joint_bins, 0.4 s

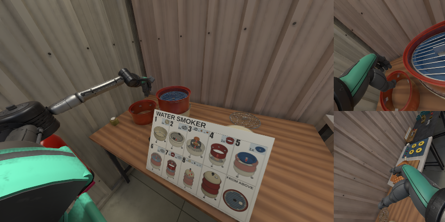R joints 19 55 43 134 -127 82 -66, 469 -398 480, 86 48 -16, 46 -87 -18, 96, tips 15 -12 123, 21 106 124, 4 106 125, -13 107 122, -28 104 102. L joints 87 84 -73 92 50 -49 45, 605 547 242, 30 17 -94, -87 -36 -34, 40, tips 15 -20 124, 21 -74 125, 4 -77 125, -12 -77 122, -28 -79 109. Torso joints 200. Base. Head 35 26. Camera 155 53 525, 65 52 -56, 57 -82 -10

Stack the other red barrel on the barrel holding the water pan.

128 128 127 128 128 128 128 255 128 128 128 128 128 128 128 128 128 128 128 128 128 128 128 96 162 105 166 39 143 244 118 128 128 128 128 128 128 128 128 128 128 128 128 128 128 128 128 128 128 128 128 128
